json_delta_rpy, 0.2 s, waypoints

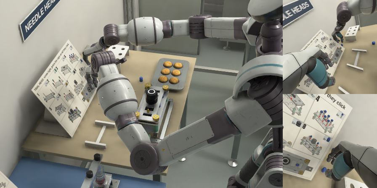R 903 -339 74, 0 0 -100, 99 -11 0, 27, tips 21 34 153, 34 82 155, 9 82 154. L 748 -43 193, 0 0 -100, -82 58 0, 38, tips 21 -29 153, 34 -87 154, 9 -87 154. Base. Camera 92 1259 1349, 25 -73 -64, -95 -30 -3

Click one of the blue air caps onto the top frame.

{"right": {"position": {"x": 0.0, "y": 0.0, "z": -44.0}, "rotation": {"roll": -0.1, "pitch": -0.4, "yaw": 0.6}, "grip": 0.14, "thumb": {"thumb_x": 0.0, "thumb_y": 5.0, "thumb_z": 0.0}, "index": {"index_x": 0.0, "index_y": -6.7, "index_z": 0.0}, "middle": {"middle_x": 0.0, "middle_y": -5.0, "middle_z": 0.0}}, "left": {"position": {"x": 0.1, "y": 0.9, "z": -0.5}, "grip": 0.33, "thumb": {"thumb_x": -0.1, "thumb_y": -0.1, "thumb_z": 0.0}, "index": {"index_x": -0.7, "index_y": -0.4, "index_z": 0.0}, "middle": {"middle_x": 0.0, "middle_y": 0.1, "middle_z": 0.0}}, "base": {"forward": -0.7, "left": 0.5, "turn_left": 0.0}}
